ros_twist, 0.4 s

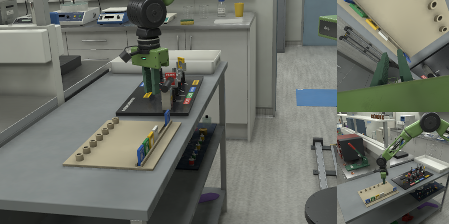R 986 239 147, 0 -1 -100, 50 -87 1, 22. Base. Camera 1320 1566 546, -26 -91 -32, -95 29 -6

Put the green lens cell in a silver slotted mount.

twist: {linear: {x: 0.101, y: 0.212, z: -0.045}, angular: {x: 0.00, y: 0.01, z: 0.71}}
gripper: {position: 0.022}
cmd_vel: {linear: {x: 0.000, y: 0.000}, angular: {z: 0.000}}
